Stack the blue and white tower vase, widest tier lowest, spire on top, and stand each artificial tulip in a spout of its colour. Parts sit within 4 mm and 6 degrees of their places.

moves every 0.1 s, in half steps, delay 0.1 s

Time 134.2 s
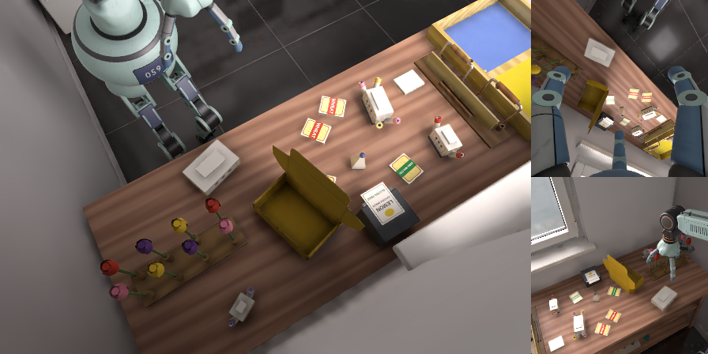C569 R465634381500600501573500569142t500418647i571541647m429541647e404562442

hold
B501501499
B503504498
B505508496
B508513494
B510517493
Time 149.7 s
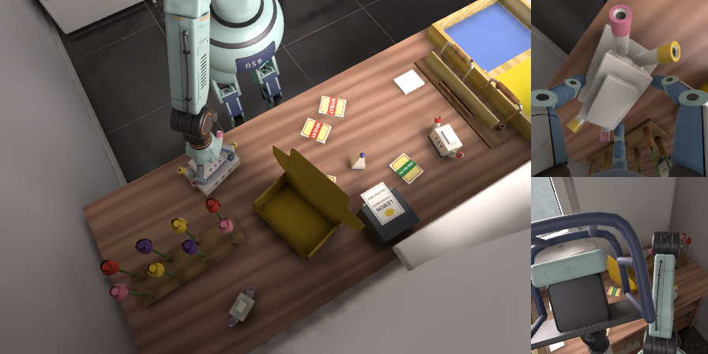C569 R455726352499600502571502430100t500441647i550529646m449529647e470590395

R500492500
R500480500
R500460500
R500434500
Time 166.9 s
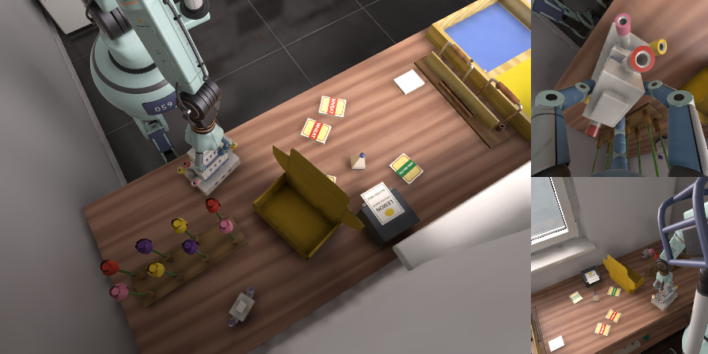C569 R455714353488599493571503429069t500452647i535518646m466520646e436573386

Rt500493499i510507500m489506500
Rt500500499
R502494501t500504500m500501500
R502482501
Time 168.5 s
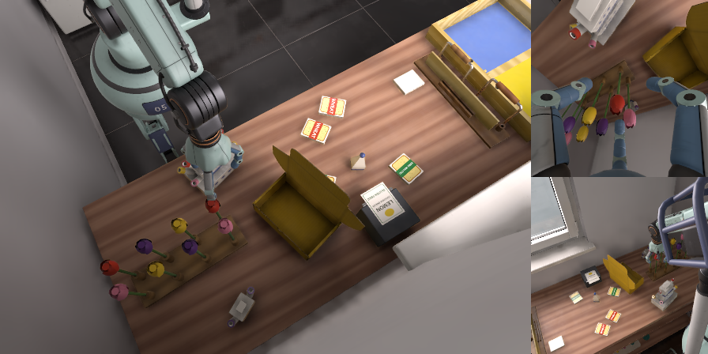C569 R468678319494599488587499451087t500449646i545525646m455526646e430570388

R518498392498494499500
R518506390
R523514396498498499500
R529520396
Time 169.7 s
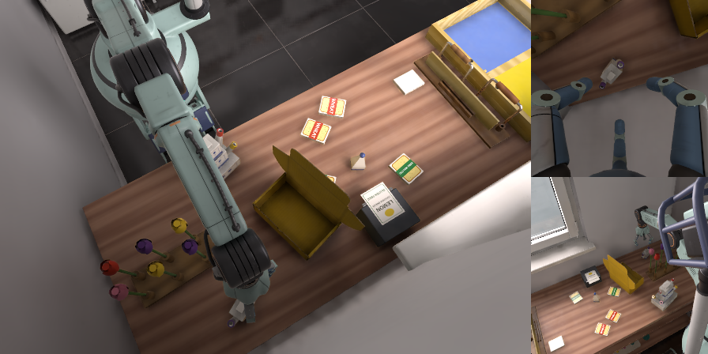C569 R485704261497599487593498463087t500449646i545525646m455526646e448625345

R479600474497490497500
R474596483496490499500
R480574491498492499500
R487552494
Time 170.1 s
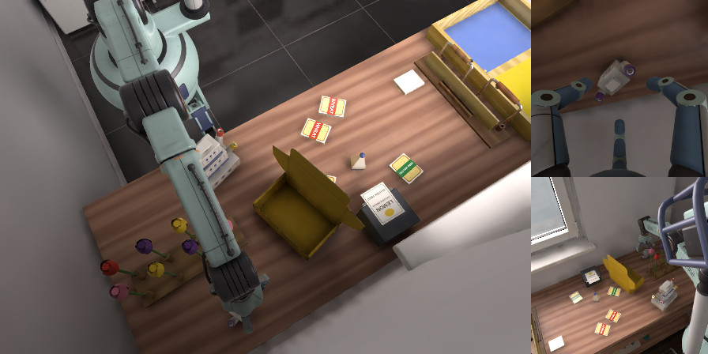C569 R481724257499599486595496469087t500449646i545525646m455526646e446635341

R495526496
R500510500498500499500
hold
hold
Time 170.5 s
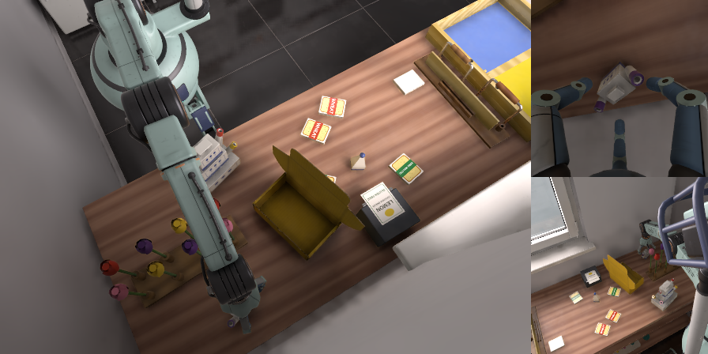C569 R480727257500599485595495470087t500449646i545525646m455526646e446637341

hold
R501514498t500505500i495498500m504497500
R502528494
R501542492t500505500m504497500
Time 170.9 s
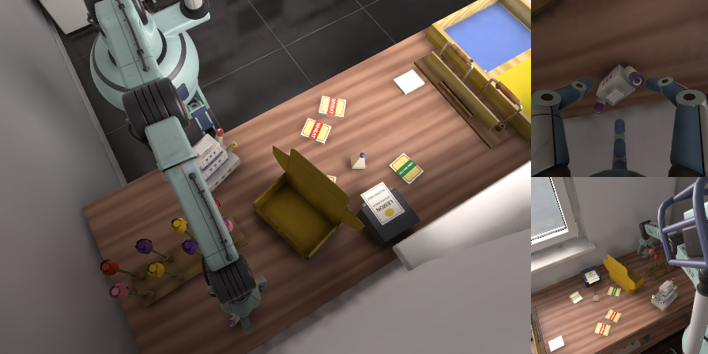C569 R480729257500599485595496470083t500451646i543524646m457525646e446638341

R501550492t500504500i496498500m504497500
R500546494t500505500i493496500m507496500
R499534496t500502500i498499500m503499500
R499518497t500508499i490495499m510495499
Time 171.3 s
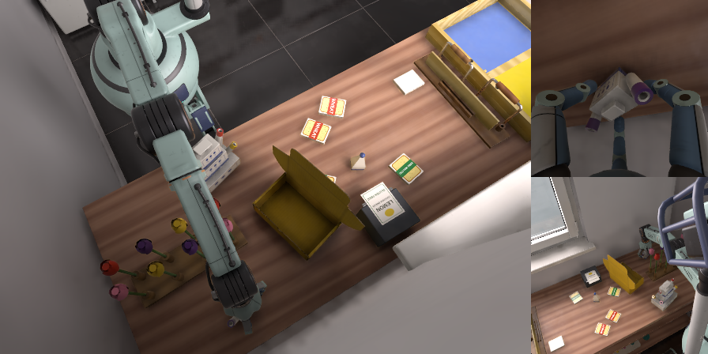C569 R480739255500599485595496470070t500456646i537521646m463521646e446648340

R501504498t500499500i501501500m499501500
hold
hold
Rt500506500i495497500m505497500
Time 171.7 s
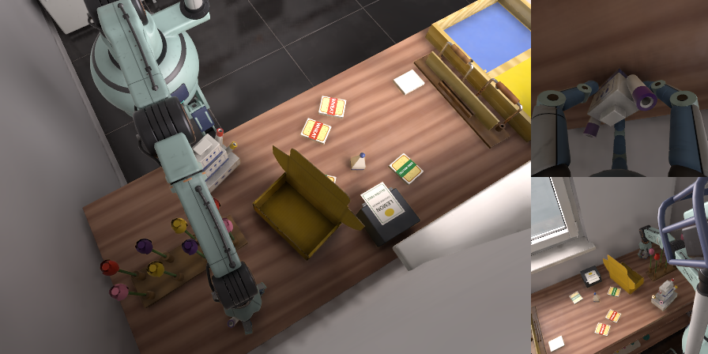C569 R480740255500599485595495470070t500456646i537521646m463521646e446651339

Rt500512500i490494500m510494500
Rt500512500m510494500
Rt500505500i497498500m503498500
Rt500504498i493495498m506496498
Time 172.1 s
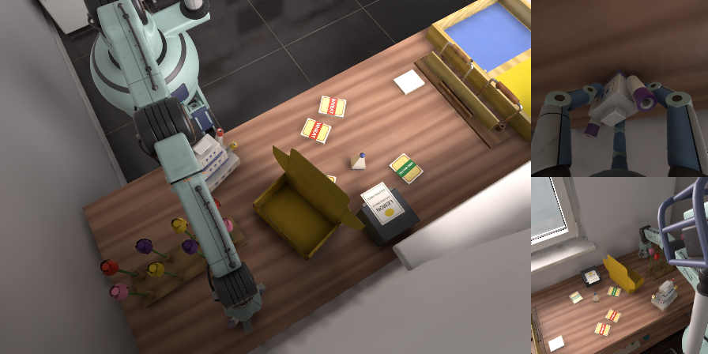C569 R480740255500599485595495470052t500466647i530518647m472516646e446651339

Rt500511496i485490494m513492494
Rt500516494i479486491m519489491
R500500500i481487492m516491493
R500498500t500519494i480486491m517491493
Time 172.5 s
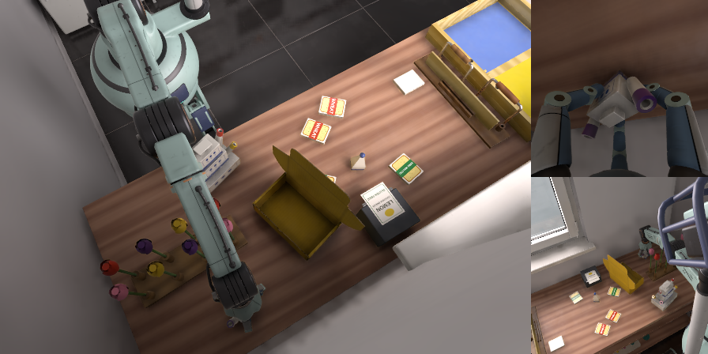C569 R480740255500599485595495470047t500466646i527517646m475514644e446651339

R500490500
R500476500i481485491
R500456500
R500444500
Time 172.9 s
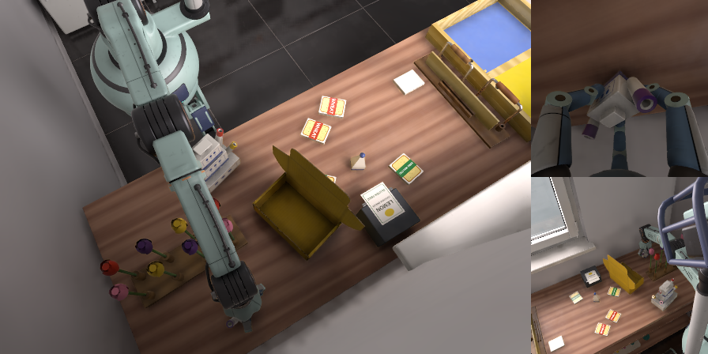C569 R480737255500599485595495470046t500467646i527517646m476515644e446649340

R500452500
R500468500
R500482500
Ri481483491m516490494
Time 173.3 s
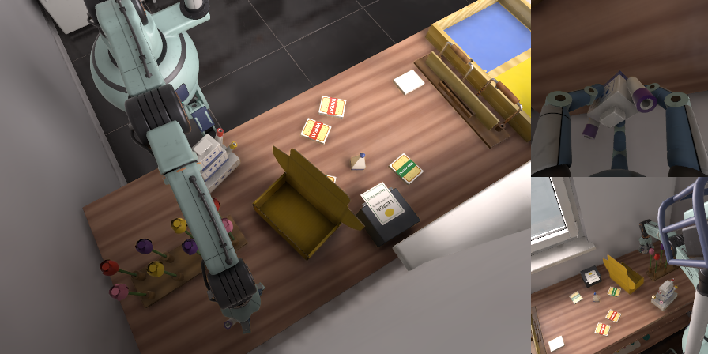C569 R480728254500599485595495470046t500467646i527517646m476515644e446642340

hold
hold
R510496507
R522490516500502500500
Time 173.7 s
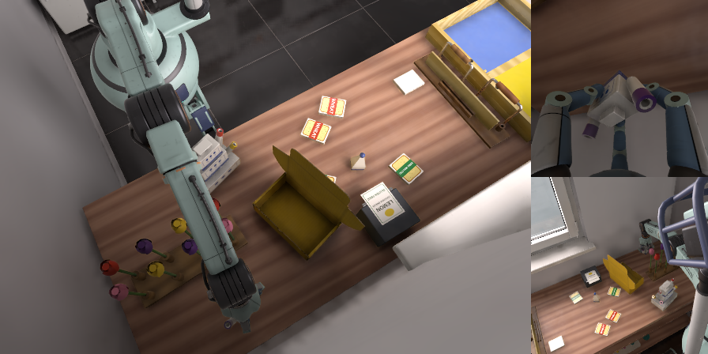C569 R481728255500599485595495470046t500467646i527517646m476514645e446641340

R543478531
R559470546502504501500
R566462563502504501500
R562460575502504501500
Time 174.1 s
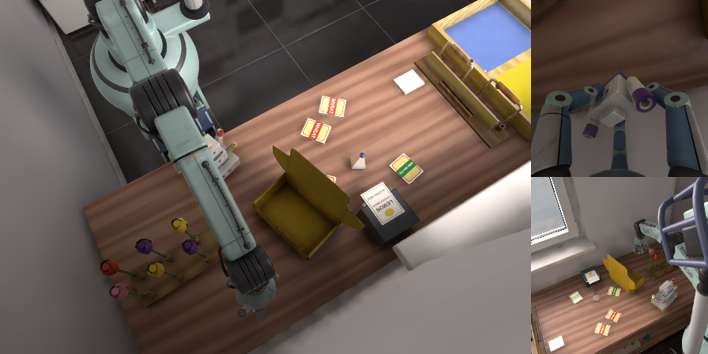C569 R492722265499599485594496467046t500467646i527516646m476514645e452632345

R550458587502506501500i481483491
R531462592
R514464599502504501500
R497468602
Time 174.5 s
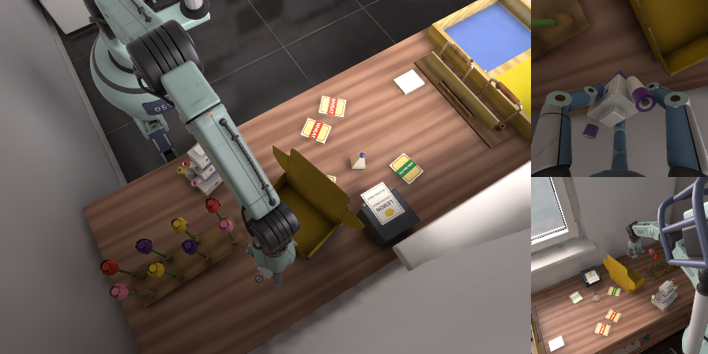C569 R500713285498599486593496464046t500467646i528516646m476514645e455611356

R484468602502502501500
R478468602502504501500
R473470598502504501500m514490494
R466468598503504503500
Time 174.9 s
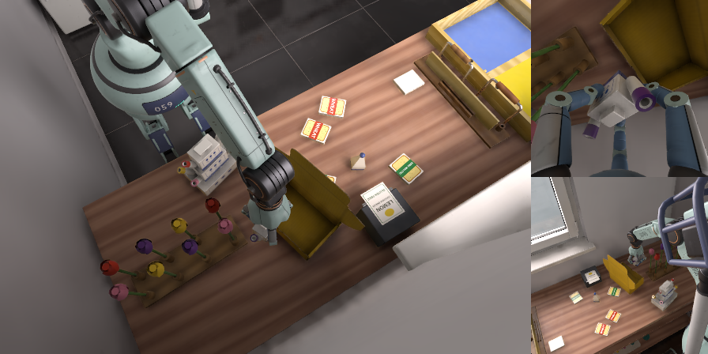C569 R496707304498599486592496462046t500467646i528516646m476514645e453597366

R460466592503506503500
R452464590504506501500i481483490m514489494
R443466585504504501500
R435466580502504501500
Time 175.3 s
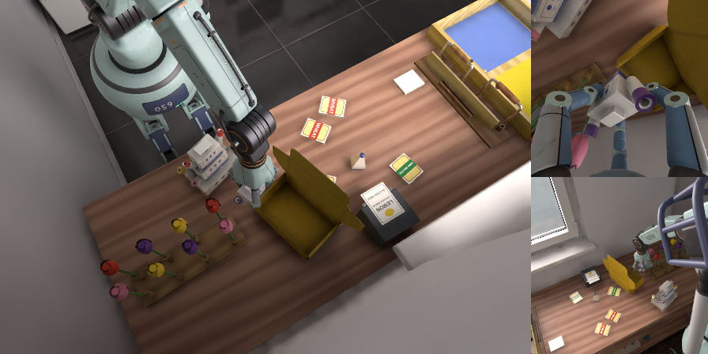C569 R487700325497599487591497459046t500467646i528516646m476514645e445581379

R428466574501504503500
R427468571503504503500
R424468572504504501500
R423470570502504501500
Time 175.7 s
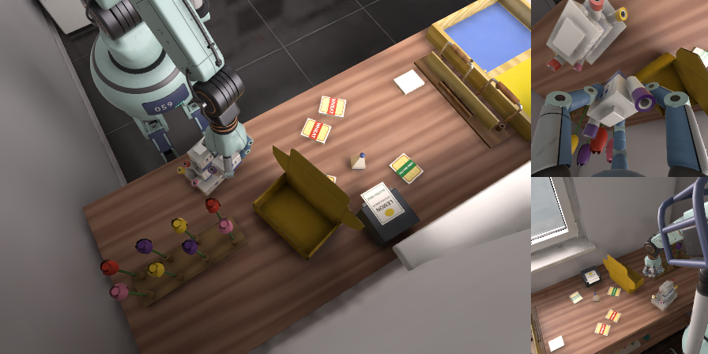C569 R469692343496599487590498456046t500466646i528516646m476514645e430567396

R430474560
R440482548503502503500
R457506535503502503500
R474530521
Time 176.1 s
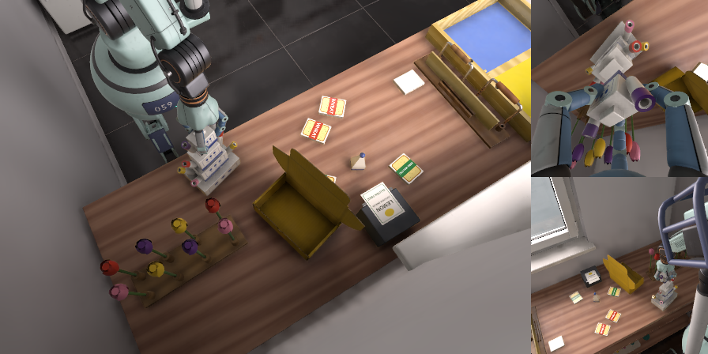C569 R457688354496599488589498454046t500466646i528516646m476514645e421563405

R489538509
R495532503t500519493i482482490m513490494
R498518499
R500504500
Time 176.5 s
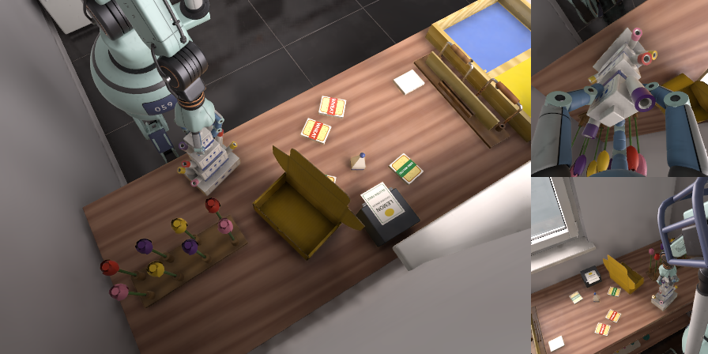C569 R455696356495599489589499454046t500466646i528515646m476514645e423564403

hold
hold
R503508499500502500500
R503516499498504499500
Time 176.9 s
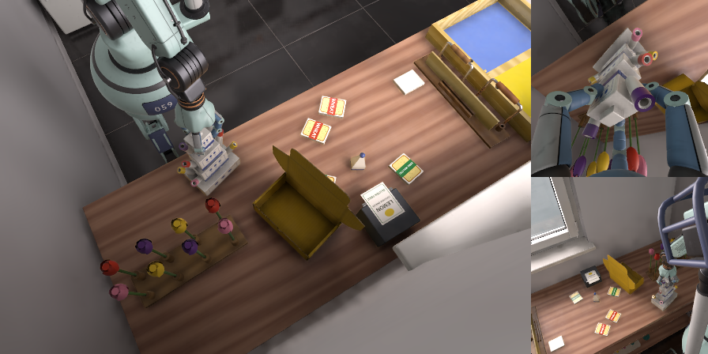C569 R455696356495599488589499454046t500466646i528515646m476514645e423564402

R503518499
R500518500
R500516500m512490495
R500512500
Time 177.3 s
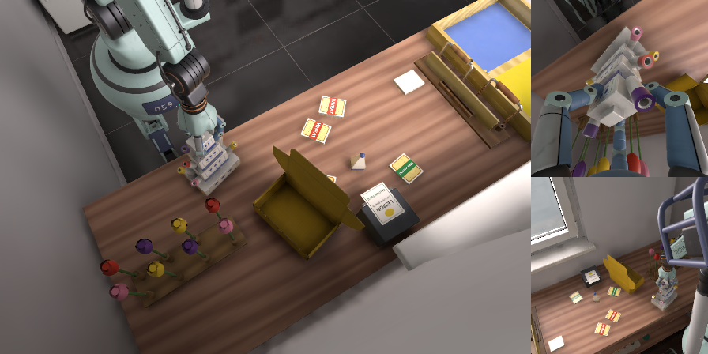C569 R455701355495599488588499453046t500466646i528515646m476514645e426566399

R500506500
hold
hold
R500502500t500510497i490491496m506495498
Rt500499500i499500500m501500500
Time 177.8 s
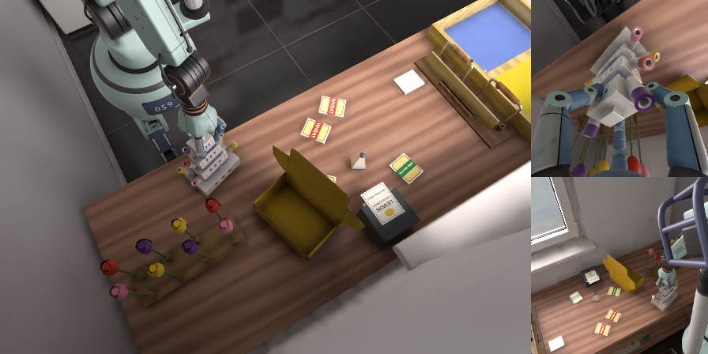C569 R455701355495599488588498452046t500466646i528515646m476514645e427566398

Rt500498500i502501500m498501500
Rt500496500i504502500m496502500
Rt500492500i508504500m489506500
Rt500491500i509505501m488507501
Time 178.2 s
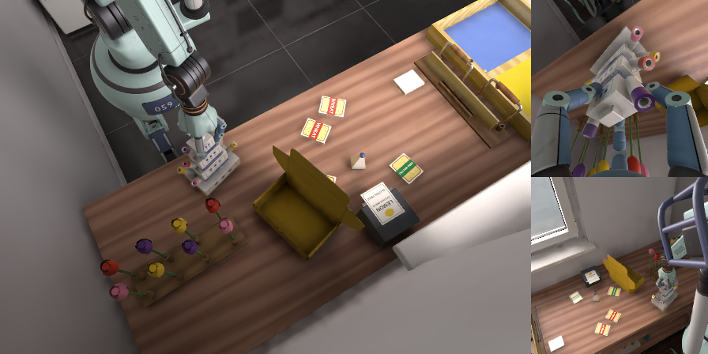C569 R455701356495599488588499452051t500463647i530517646m474515645e427566398

Rt500496500i506504501m491505501
hold
R500492500i500501500
R501480503
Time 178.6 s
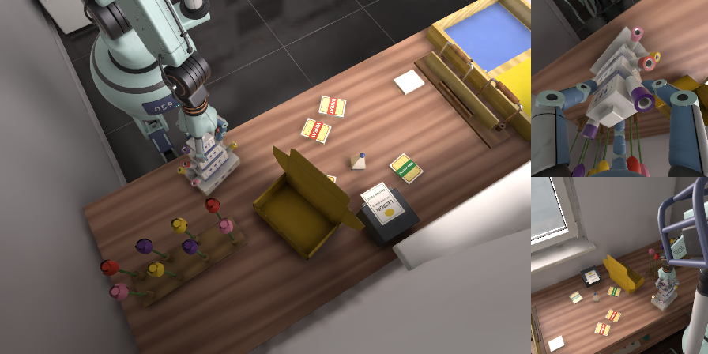C569 R455702355495599488588499452070t500456647i537521647m463521646e427566398

R503462505
R503440509
R507430511
R515432511500504500500
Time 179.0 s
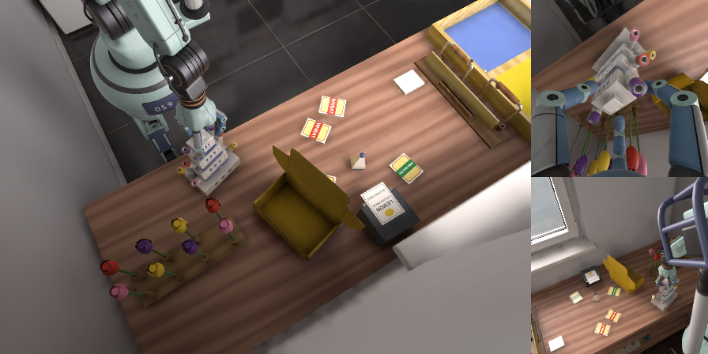C569 R455693356495599488588498452070t500457647i537521647m463521647e422563404

R536450512502510501500
R563474512503516499500
R584492514503522497500
R597498518503526497500
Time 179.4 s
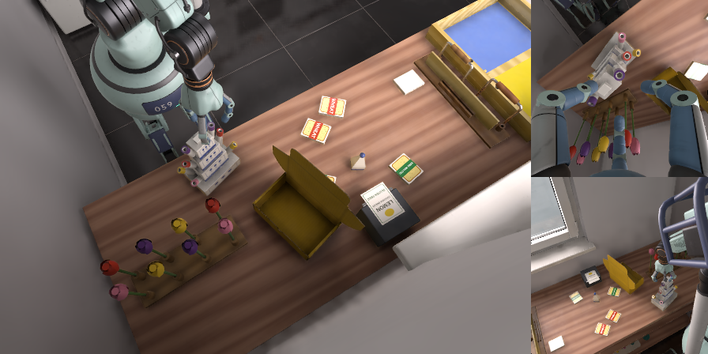C569 R463682359495599488585498447070t500457647i537521647m463521647e418562409

R600502524503526497500
R602508529503528497500
R602516530501530496500
R601524532502530494500
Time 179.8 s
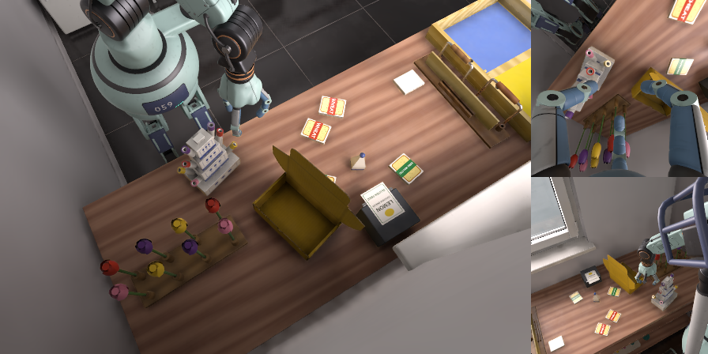C569 R485683364494599491572499431070t500457647i537521647m463521647e430565403

R598526527504530495500
R599522519504532495500
R603522508504534495500
R602522497504534495500
